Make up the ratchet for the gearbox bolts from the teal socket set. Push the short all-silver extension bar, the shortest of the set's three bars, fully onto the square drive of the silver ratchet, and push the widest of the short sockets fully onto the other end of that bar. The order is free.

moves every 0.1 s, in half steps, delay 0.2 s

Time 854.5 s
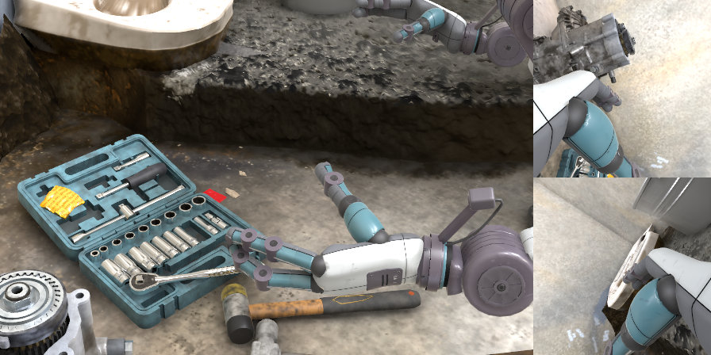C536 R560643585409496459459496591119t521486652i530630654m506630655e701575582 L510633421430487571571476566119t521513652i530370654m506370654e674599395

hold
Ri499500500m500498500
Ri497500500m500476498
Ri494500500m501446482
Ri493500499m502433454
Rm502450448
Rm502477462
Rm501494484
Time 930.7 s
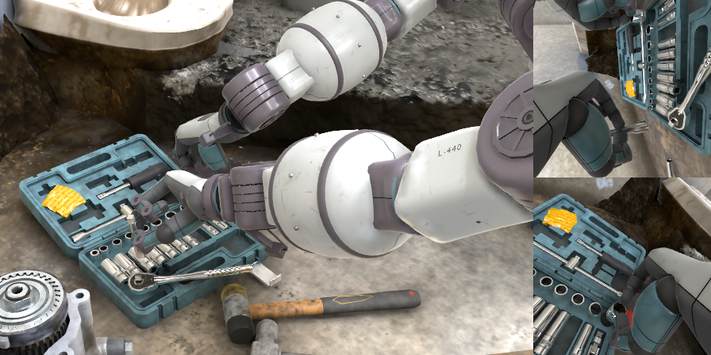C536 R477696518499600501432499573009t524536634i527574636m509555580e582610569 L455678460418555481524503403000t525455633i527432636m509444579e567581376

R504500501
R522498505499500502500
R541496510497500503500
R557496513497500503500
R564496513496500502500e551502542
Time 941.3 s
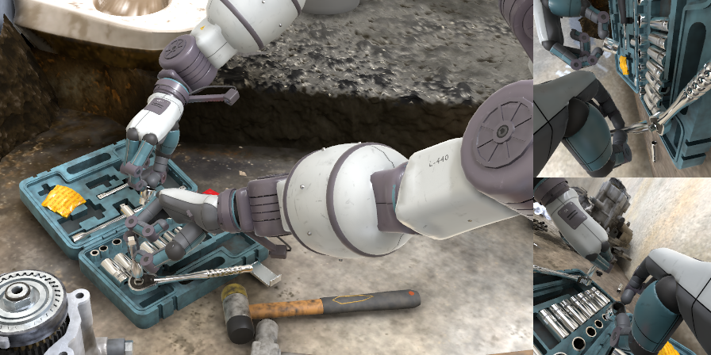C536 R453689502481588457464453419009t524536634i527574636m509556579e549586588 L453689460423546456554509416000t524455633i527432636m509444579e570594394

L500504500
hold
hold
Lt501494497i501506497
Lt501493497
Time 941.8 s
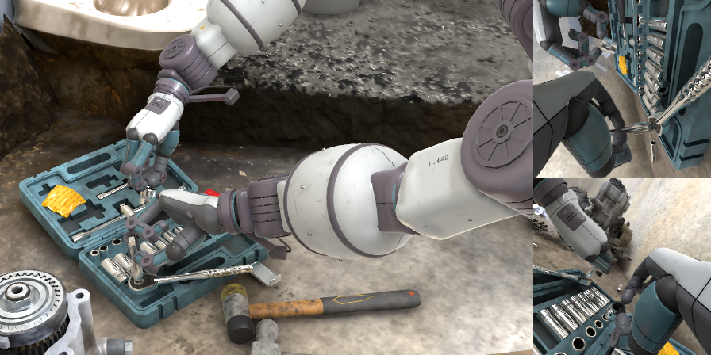C536 R453689502481588457464453419009t524536634i527574636m509556579e549586588 L453689460423546455554509416000t524455633i527432636m509444579e570595395

Lt502492496i502507496
Lt502490495i502509495
L499502502t502491496i501508496
Lt502490495
L499504502i501509496
L499504502501500498500
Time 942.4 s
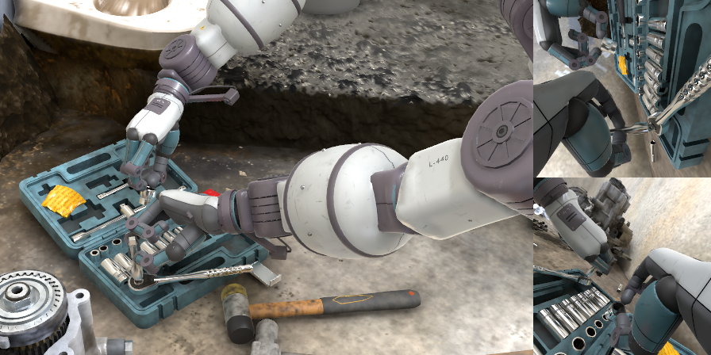C536 R453689502481588457464453419009t524536634i527574636m509556579e549586588 L453689460423546455554509416000t523455633i528432635m509444579e570595395

L499504502t503490495
hold
L500504500
hold
hold
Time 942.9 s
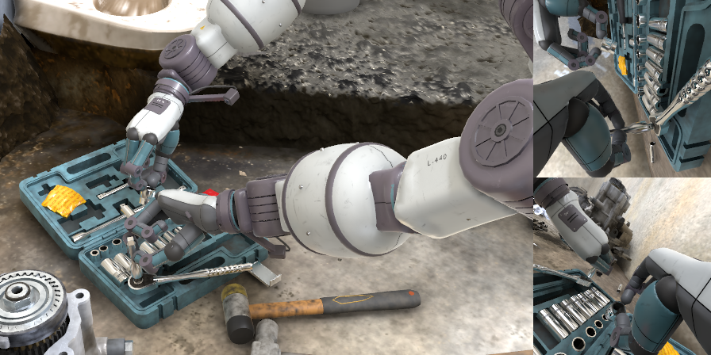C536 R453689502481588457464453419009t524536634i527574636m509556579e549586588 L453690460424547456554509416000t523455633i527432635m509444579e569595395

hold
hold
L501506498
hold
hold
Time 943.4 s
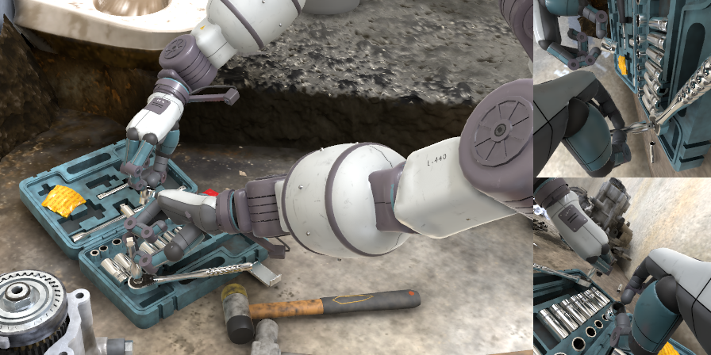C536 R453689502481588457464453419009t524536634i527574636m509556579e549586588 L453690460424547456554509416000t524455633i527432635m509444579e569595395

L503506500
hold
hold
L501506498498500499500
L503506497
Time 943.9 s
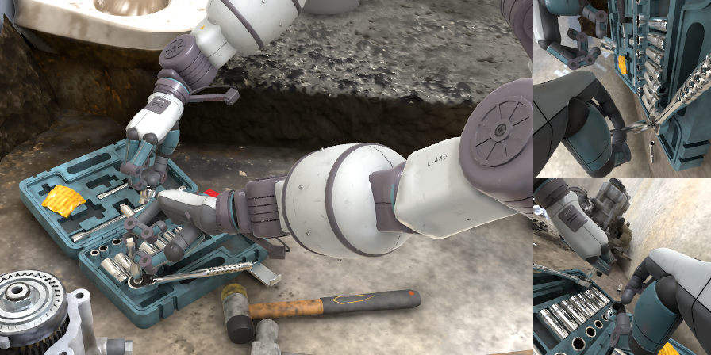C536 R453689502481588457464453419009t524536634i527574636m509556579e549586588 L453690460424547456554509416000t524455633i527432636m509444579e569595395

hold
hold
hold
L503506497
hold
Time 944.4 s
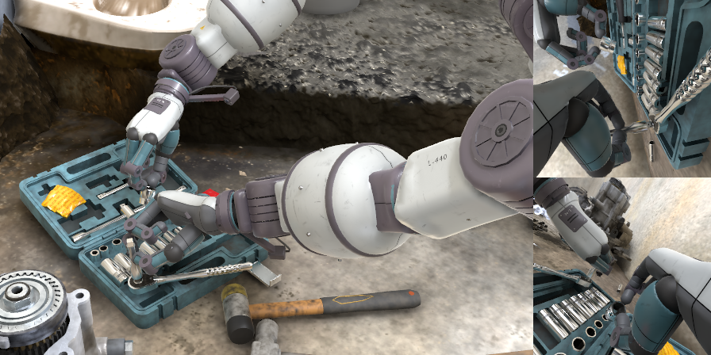C536 R453689502481588457464453419009t524536634i527574636m509556579e549586588 L453690460424547455554508416000t524455633i527432636m509444579e569595395

hold
L504508498
hold
hold
hold
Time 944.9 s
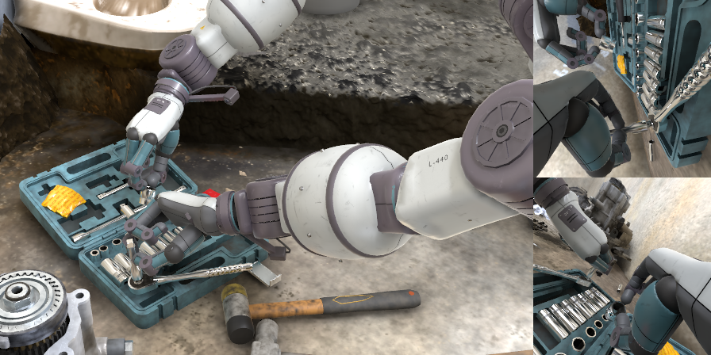C536 R453689502481588457464453419009t524536634i527574636m509556579e549586588 L453690459424547455554508416000t523455633i527432636m509444579e570595395

L500506500
L500506503
L499506504
L499508504501500498500
hold
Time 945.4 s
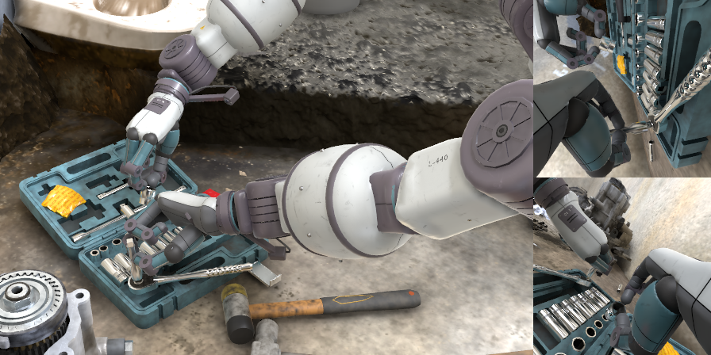C536 R453689502481588457464453419009t524536634i527574636m509556579e549586588 L453690460424547455554508416000t523455633i527432636m509444579e570595395

L500506503
hold
hold
hold
L503506500503500503500
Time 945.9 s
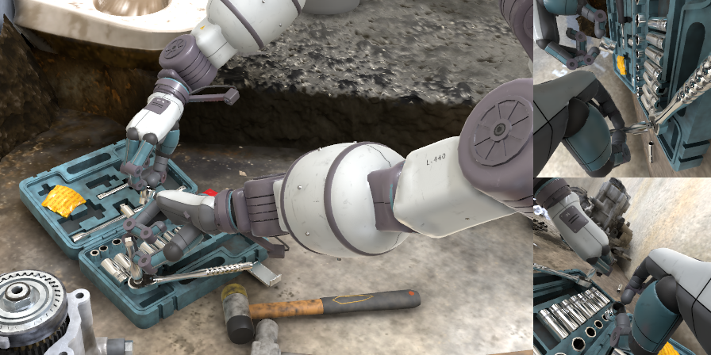C536 R453689502481588457464453419009t524536634i527574636m509556579e549586588 L453690460424548455554508416000t523455633i527432636m509444579e569595395

L504506498506500505500
L505506497506500505500
L504506495506500505500
L504506495506500505500
L501500498506500505500t503493497i501506497
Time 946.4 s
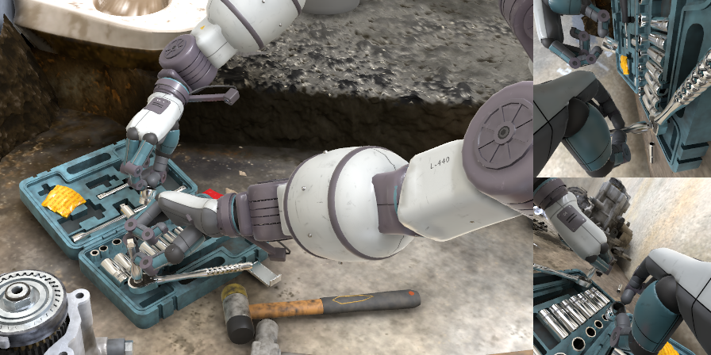C536 R453689502481588457464453419009t524536634i527574636m509556579e549586588 L453690460423547457554513417000t524455633i527432636m509444579e570595395

L501498498505500504500t503495498i501503498
L500500500
hold
hold
R497488497507492501500
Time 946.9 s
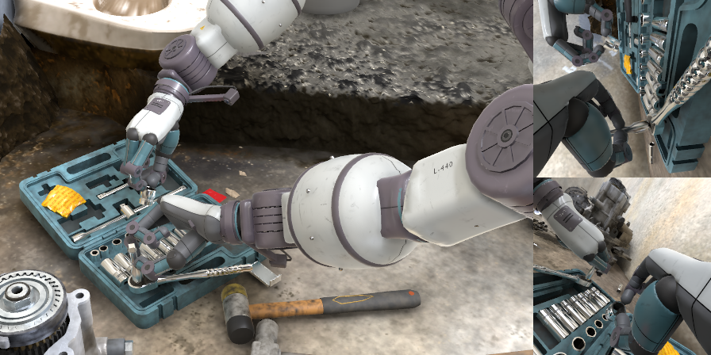C536 R453689502481588457464453419009t524536634i527574636m509556579e549586588 L453691459422547459554518418000t525455633i528432635m509444579e571596395

R494474492516486503500 L500500503497500500500
R490462490522482502500
R493458486523478501500 L500500503497500500500e493496502
R492456488524478502500 L500502503496500499500
R491458485526478500500 L500500503494500501500
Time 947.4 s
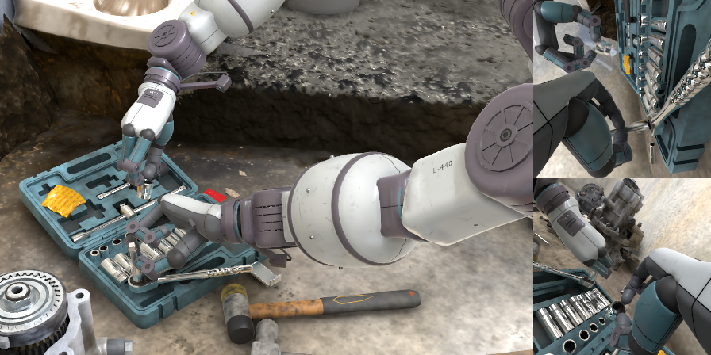C536 R452684500484593466474463411009t524536634i527574636m509556579e543580591 L453691460422546458554516417000t525455633i528432635m509444579e571596396

R492462478526476500500 L500500503
R494464469526476500500 L499502502497500500500
R496470458526478500500e439438458
R496474448527478502500 L500500500
R498480439527478502500
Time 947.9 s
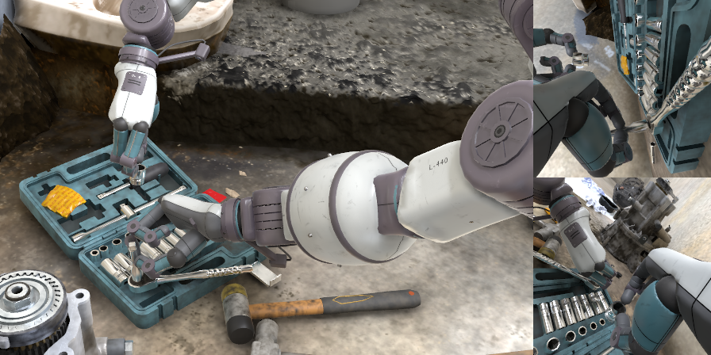C536 R450674495487598485494484401009t524536634i527574636m509556579e526561590 L453691460421544457554513417000t526455633i528432635m509444579e570596397

R495480437524478502500
R498482436524478502500
R498484439524480502500
R499486450520484501500
R501490464513488500500
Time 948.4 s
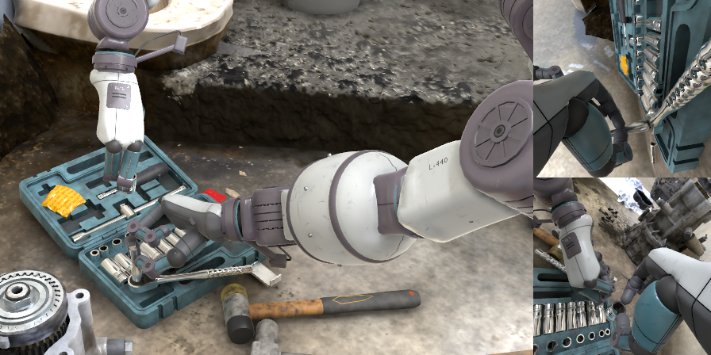C536 R450669480486599506515508401009t524536634i527574636m509556579e511547571 L453691460421544456554513417000t526455633i528432636m509444579e570596397

R500496482507494501500
L500500500
hold
hold
R510504482
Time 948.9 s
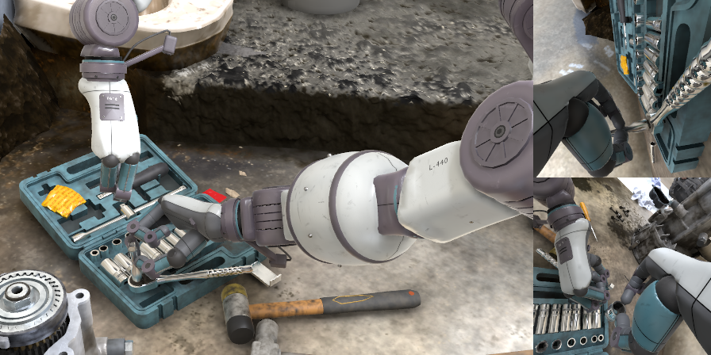C536 R449667474485598513522516404009t524536634i527574636m509556579e507542559 L453691460421544456554513417000t526455633i528432636m509444579e570596397

R515508466502500501500
R519510458
R516510459502500504500 L501500498
R516510461 Lt500495498
R514508467500500503500 L500500500
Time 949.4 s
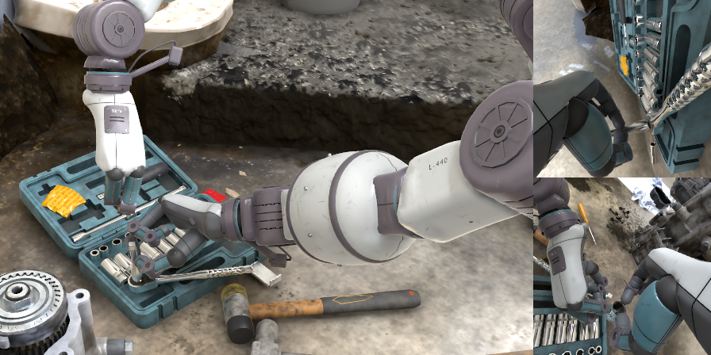C536 R452669467484598514521517404009t524536634i527574636m509556579e506543555 L453691460421544457554513417000t526455633i528432636m509444579e570596397

R507504482
hold
hold
hold
R503504490503500500500
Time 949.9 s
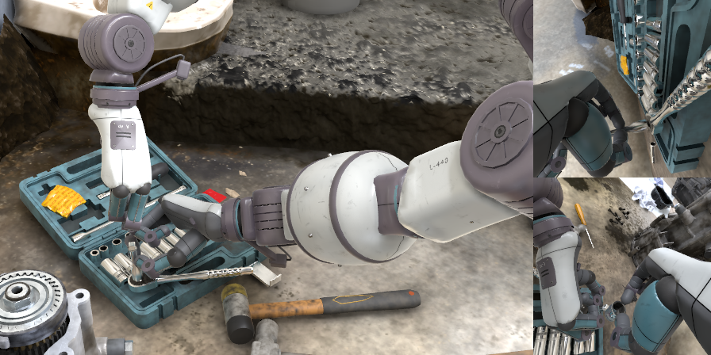C536 R454671461482597514521518404009t524536634i527574636m509556579e506543550 L453691460421544456554513417000t525455633i528431636m509444579e570596397

R508510478506500499500
R509514474 L500500500
R506518479504500501500
R504520488 L500500500
R504520493502498501500
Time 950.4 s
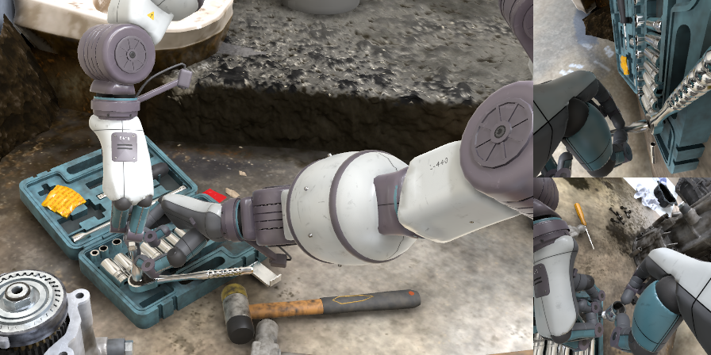C536 R455673458483597517521521404009t524536634i527574636m509556579e507544545 L453691460421544457554513417000t525455633i528431636m509444579e570596397

R501516498
R501512498
hold
hold
hold
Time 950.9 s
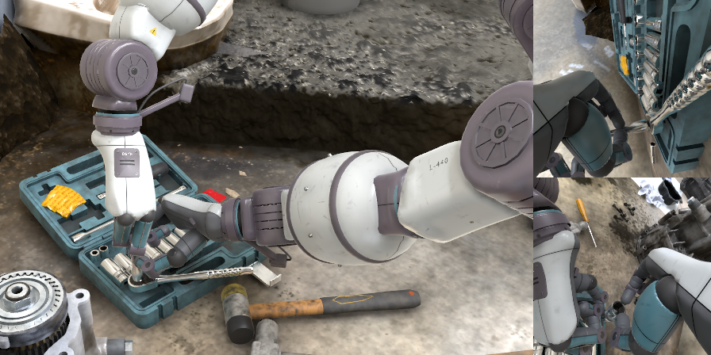C536 R456677456482597518522522405009t524536634i527574636m509556579e508547541 L453691460421544456554513417000t525455633i528431636m509444579e570596397

hold
R500502500
hold
hold
hold
R500502500
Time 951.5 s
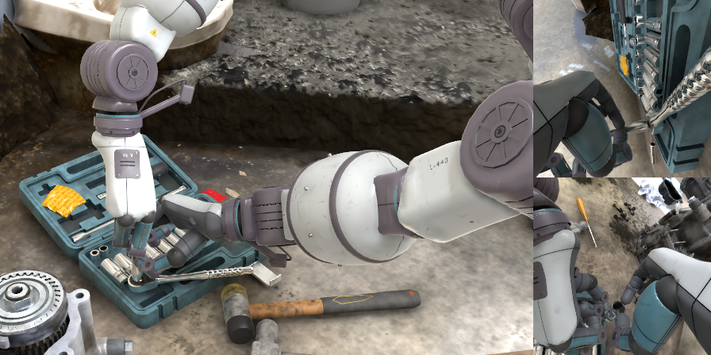C536 R456678456482597518522522405009t524536634i527574636m509556579e508548540 L453691460421544456554513417000t525455633i528431636m509444579e570596397

hold
hold
R500500500
hold
hold
R500500500502500501500
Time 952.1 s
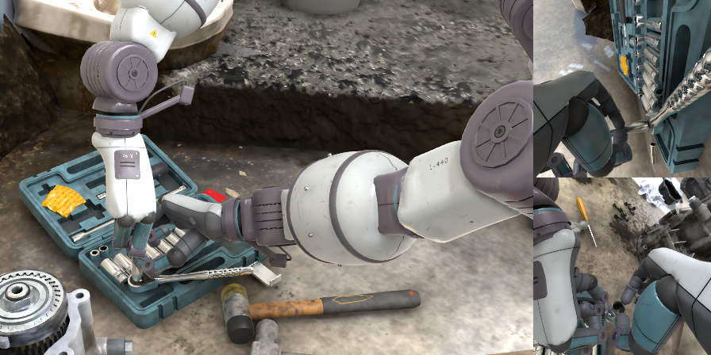C536 R456678456482597518522522405009t524536634i527574636m509556579e508548540 L453691460421544456554513417000t525455633i528431636m509444579e570596397

R499502502
R499502502500500503500
hold
hold
hold
hold
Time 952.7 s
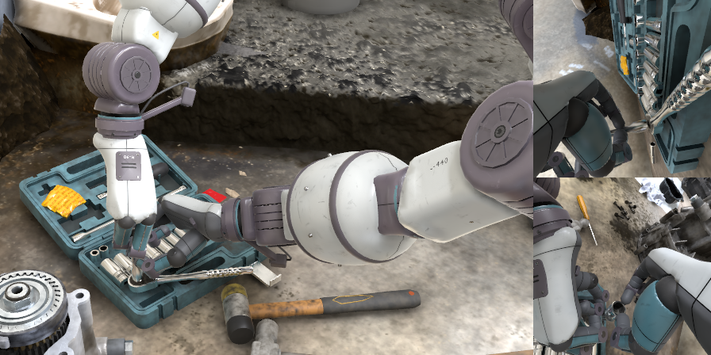C536 R456678456481596519522523405009t524536634i527574636m509556579e508548540 L453691460421544456554513417000t525455633i528431636m509444579e570596397

R500502500
hold
hold
hold
hold
R499502502
